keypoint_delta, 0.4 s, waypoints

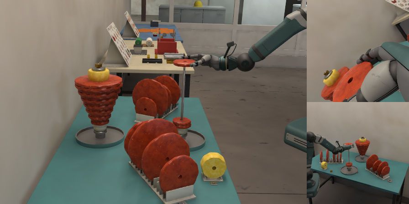R 144 310 1464, -92 11 -39, -39 2 92, 88, tips 15 -6 125, 21 99 125, 4 95 126. Base. Camera 665, 1 31 95, 100 -2 0

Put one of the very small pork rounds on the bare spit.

R500510500494500514506500487t501513502i498485502m502500500 B500500500
